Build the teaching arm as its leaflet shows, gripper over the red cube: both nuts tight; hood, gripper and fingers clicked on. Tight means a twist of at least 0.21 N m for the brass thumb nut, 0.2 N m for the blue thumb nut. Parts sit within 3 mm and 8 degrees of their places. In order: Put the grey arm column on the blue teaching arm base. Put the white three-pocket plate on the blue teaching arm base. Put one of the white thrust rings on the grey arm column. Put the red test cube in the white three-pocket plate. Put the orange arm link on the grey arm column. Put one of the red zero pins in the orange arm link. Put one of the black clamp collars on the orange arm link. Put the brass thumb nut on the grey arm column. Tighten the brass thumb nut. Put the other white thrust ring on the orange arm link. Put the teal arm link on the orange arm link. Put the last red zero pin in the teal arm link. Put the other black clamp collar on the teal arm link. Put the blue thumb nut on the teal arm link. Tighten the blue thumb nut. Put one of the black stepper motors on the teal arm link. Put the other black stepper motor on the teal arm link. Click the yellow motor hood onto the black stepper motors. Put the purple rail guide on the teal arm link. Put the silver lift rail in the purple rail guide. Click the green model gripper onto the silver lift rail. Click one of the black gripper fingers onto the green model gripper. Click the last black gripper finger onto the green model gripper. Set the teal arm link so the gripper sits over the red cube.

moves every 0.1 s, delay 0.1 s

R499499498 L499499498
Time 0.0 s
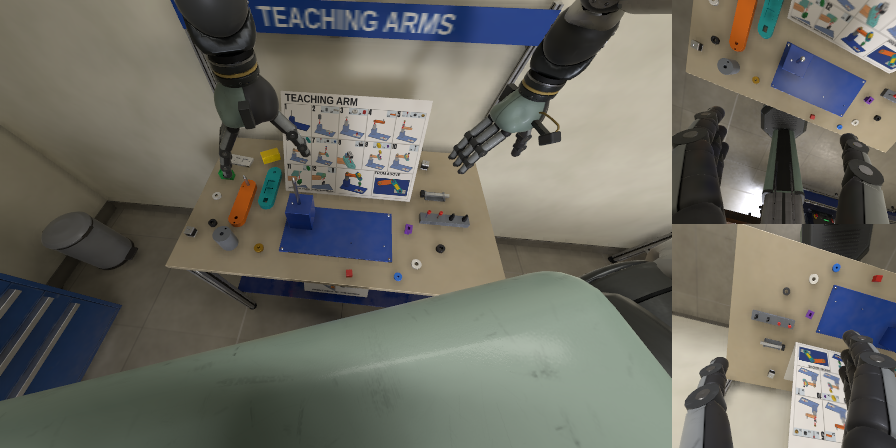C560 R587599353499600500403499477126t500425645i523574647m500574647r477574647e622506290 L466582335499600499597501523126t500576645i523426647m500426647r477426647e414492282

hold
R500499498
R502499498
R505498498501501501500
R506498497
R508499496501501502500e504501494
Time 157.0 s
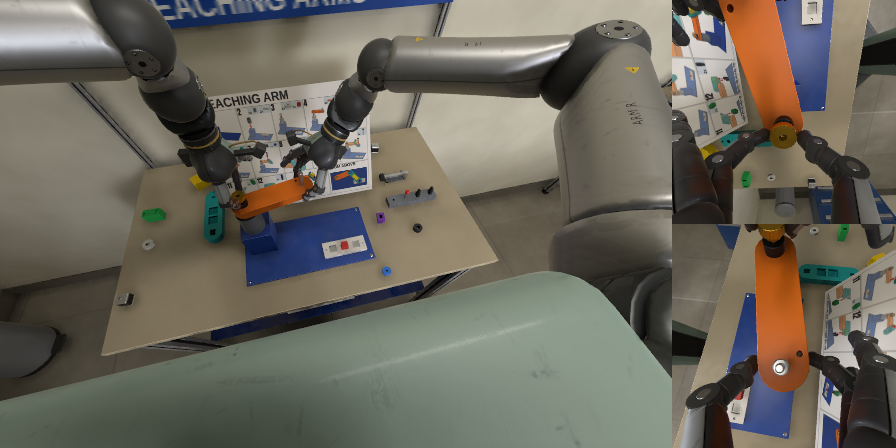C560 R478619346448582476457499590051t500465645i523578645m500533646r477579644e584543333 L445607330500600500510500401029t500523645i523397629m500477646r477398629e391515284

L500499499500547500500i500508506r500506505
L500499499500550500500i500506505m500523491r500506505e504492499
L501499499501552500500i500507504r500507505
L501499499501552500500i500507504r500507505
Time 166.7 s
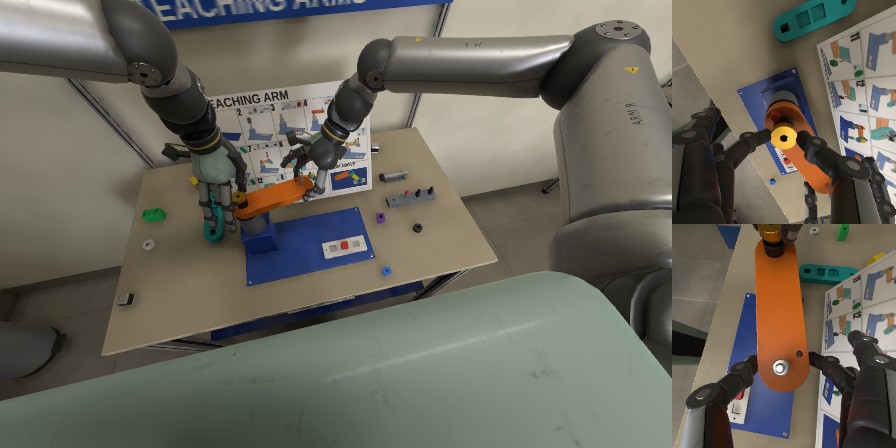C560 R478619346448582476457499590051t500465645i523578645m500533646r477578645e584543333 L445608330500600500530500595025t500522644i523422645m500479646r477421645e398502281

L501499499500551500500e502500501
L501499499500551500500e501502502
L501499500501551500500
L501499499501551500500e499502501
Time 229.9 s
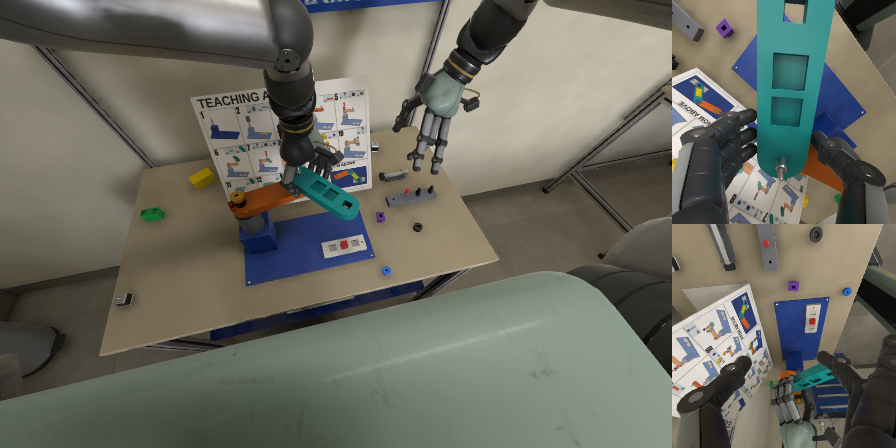C560 R539594360460591491523500403075t500453645i523603629m500546647r477600632e616520307 L483609342500600500440500420063t500541645i523460647m500460647r477460647e425511300

hold
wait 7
L499496499
L499491499
L499483498e504489495
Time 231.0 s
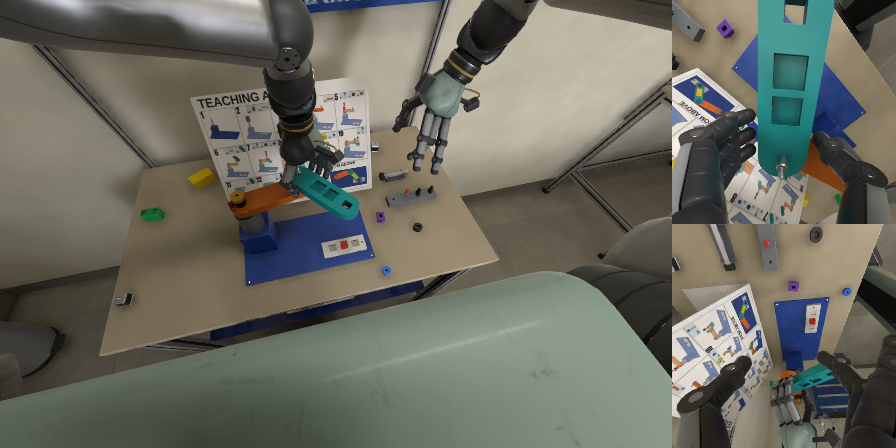C560 R539594360460591491523500403075t500453645i523603629m500546647r477600632e616520307 L483608342500600500440500420065t500542645i523460647m500460647r477460647e425511300

L499478498
L500475498
L500476498
L499481499
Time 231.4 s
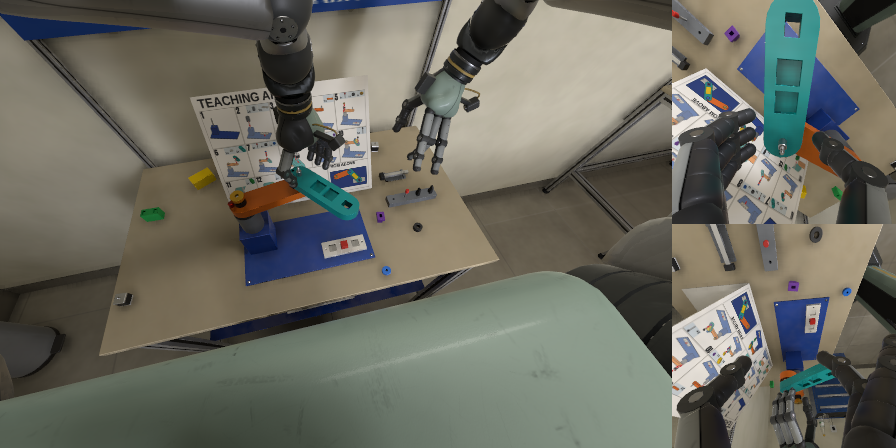C560 R539594360460591491523500403075t500453645i523603629m500546647r477600632e616520308 L483598342500600500440501420065t500542645i523460647m500460647r477460647e426506297

L499488499
L499493499
hold
hold
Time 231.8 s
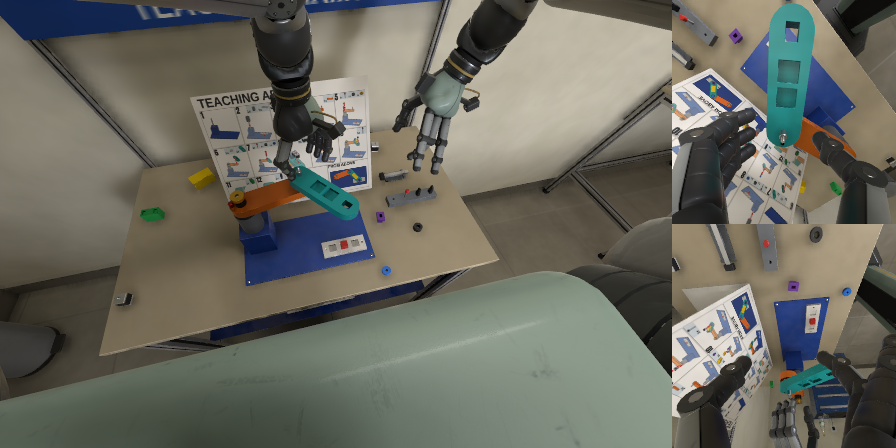C560 R539594360460591491523500403075t500453645i523603629m500546647r477600632e616520307 L483594342500600500440500420065t500542645i523460647m500460647r477460647e426503295

hold
B499498502
B498490509
B497478519
B495466529
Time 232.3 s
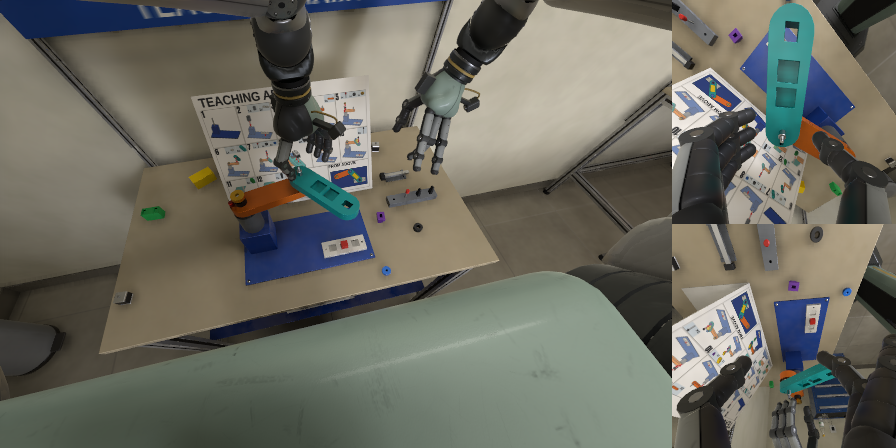C560 R539594360461592491523500403075t500453645i523603629m500546647r477600632e617520308 L484594342501600500440500420065t500542645i523460647m500460647r477460647e427503295

B493457535
B492450541
B492445547
B493443549
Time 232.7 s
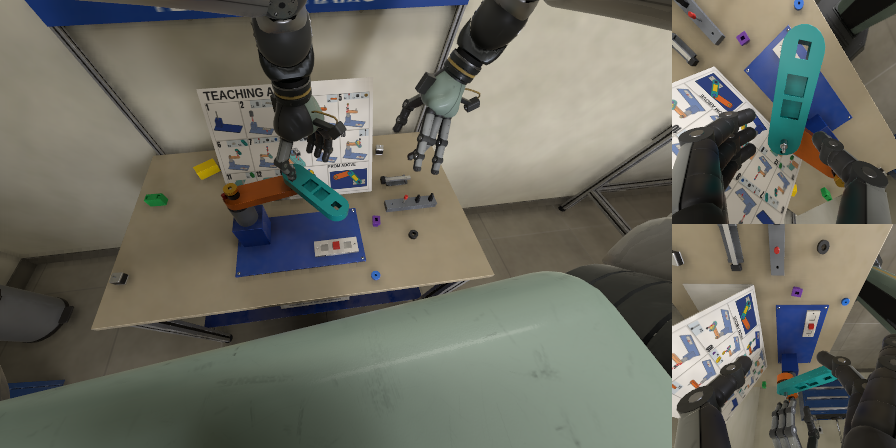C560 R539594360461591491523500403075t500453645i523603629m500546647r477600632e617521308 L484594342501600500440500420065t500542645i523460647m500460647r477460647e427503295

B493444548
B492445547
B493451542
B494458535
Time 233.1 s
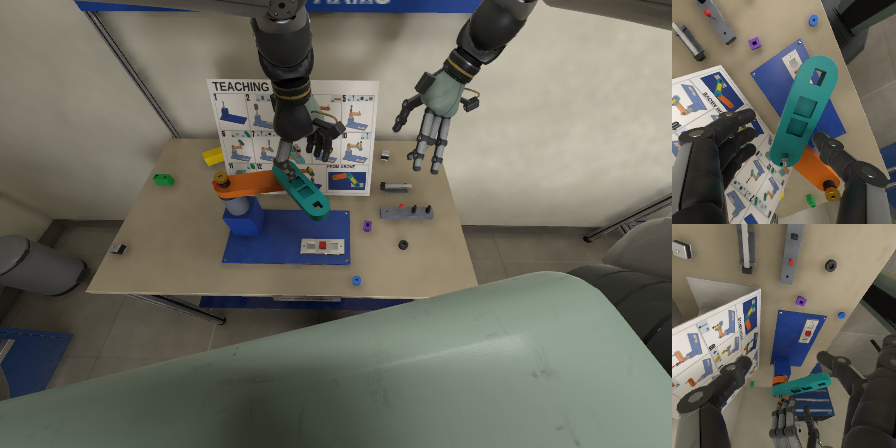C560 R539594360460591491523500403075t500453645i523603629m500546647r477600632e615520308 L483594342500600500440500420065t500542645i523460647m500460647r477460647e426503295

B495467528
B496478519
B498490509
hold
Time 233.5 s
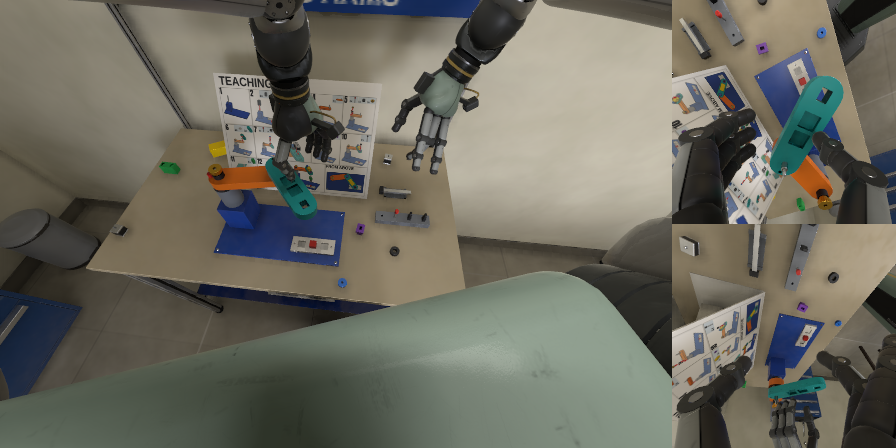C560 R538594360460591491523500403075t500453645i523603629m500546647r477600632e614520308 L482594342500600500440500420065t500542645i523460647m500460647r477460647e424503295

hold
hold
hold
hold
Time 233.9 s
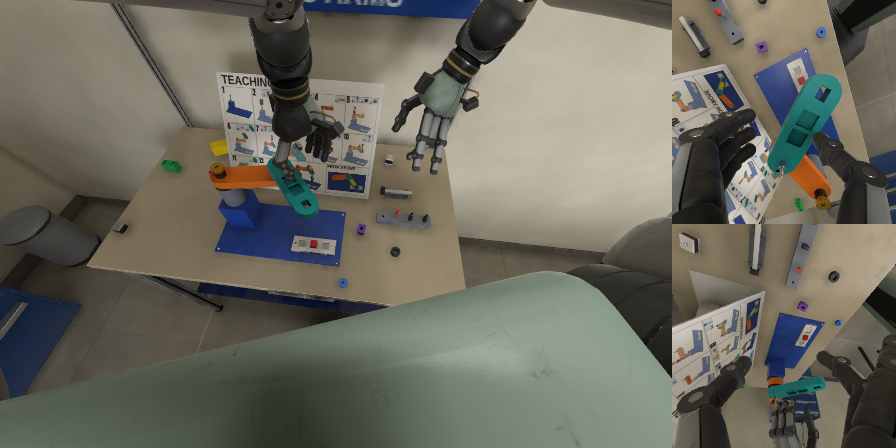C560 R539593360461592491523500403075t500453645i523603629m500546647r477600632e617520308 L483594342501600500440500420065t500542645i523460647m500460647r477460647e427503295

hold
hold
L497499498
hold
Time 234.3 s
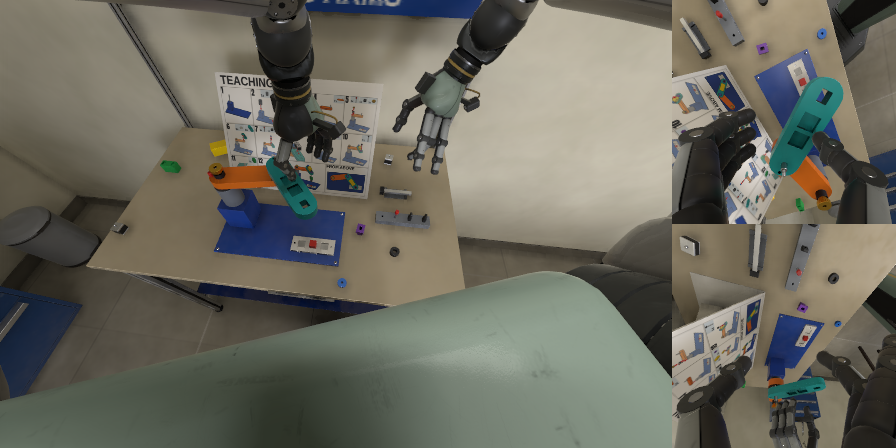C560 R539594360460591491523500403075t500453645i523603629m500546647r477600632e616520307 L483594342500600500440500420065t500542645i523460647m500460647r477460647e426503295

Rm500499500r500503497
R500502498t500503500m500496500 L497499498500502500500
R501507497501500499500t500507500m500492500 L493500498500504499500
R501513495501499497500t500510500m500490500r500503497 L485500497501507499500
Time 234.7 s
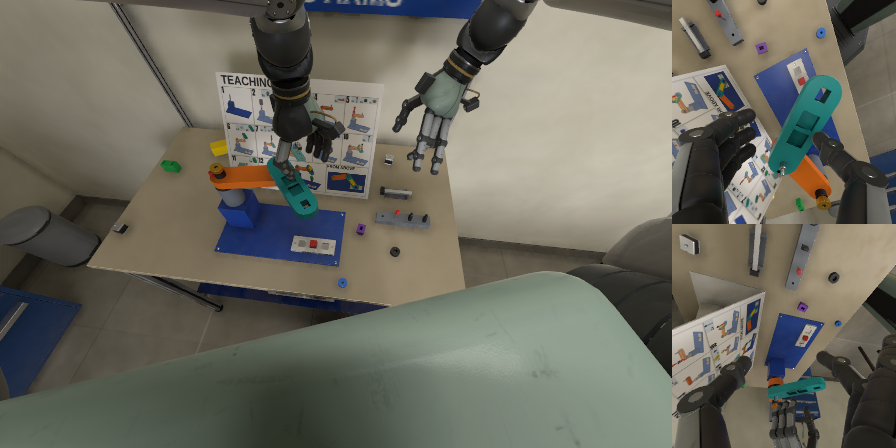C560 R539594360461591491523500403074t500453645i523603629m500545647r477600632e616521307 L483594342500600500439500421065t500542645i523460647m500460647r477460647e426503295

R501519493502498496500t500512500m500488500 L478499495502510498500
R502526491502497494500t500512500m500488500 L472499495502515497500
R503533490503497491500t500512500m500488500 L468499495502520497500
R504539489504496489500t500511500m500495500e493511512 L463499494504525496500
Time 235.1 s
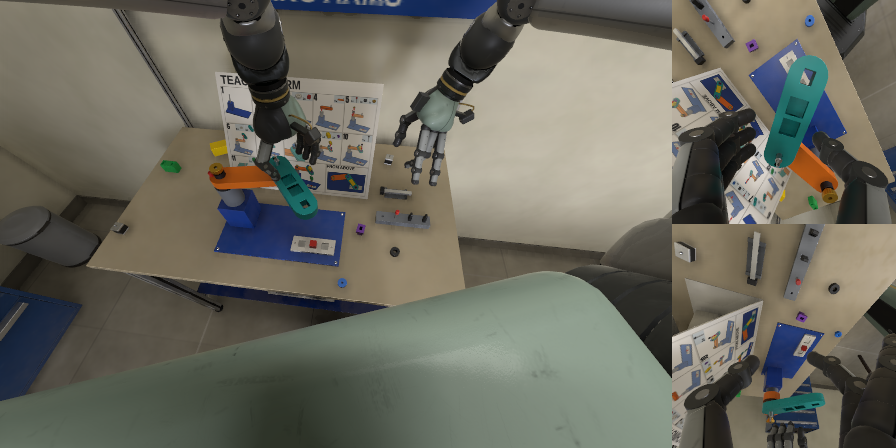C560 R540603358466594492526501403051t500464645i523603629m500532647r477599632e616523309 L474594341504600502427504431065t500542645i523460647m500460647r477460647e416502292

R505542489504495488500t500505500m500495500 L460499494505529495500
R505542488504495488500t500505500m500496500 L458500493506532496500e461498474
R503539489504496488500t500503499i500499501m500494499r500503497 L458500493507534496500e465499472
R504535489503496490500t500501500i500499500m500499500r500504497 L460499493508534496500
